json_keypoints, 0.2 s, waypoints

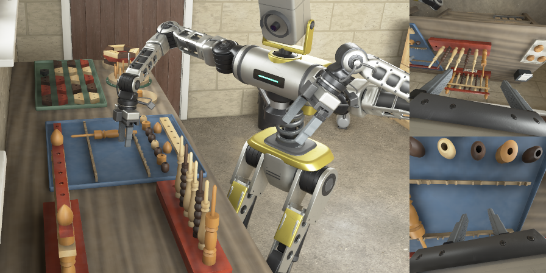R 318 -435 76, 13 5 -99, 26 96 8, 45. L 367 274 395, 41 -34 -85, 64 77 0, 110. Base. Camera 1392 913 918, -67 -61 -43, -69 72 6
{"right": {"points": [301.9, -440.2, 195.2, 309.5, -465.9, 73.8, 326.3, -403.4, 79.0]}, "left": {"points": [318.2, 315.1, 496.6, 408.9, 324.4, 395.1, 325.6, 224.5, 394.8]}, "base": [0.0, 0.0, 0.000]}

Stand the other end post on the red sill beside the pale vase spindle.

{"right": {"points": [279.8, -553.2, 199.3, 231.1, -561.4, 85.2, 259.0, -502.8, 87.6]}, "left": {"points": [318.0, 314.7, 497.8, 408.2, 324.8, 396.0, 325.1, 224.8, 395.4]}, "base": [0.6, 0.0, 0.001]}
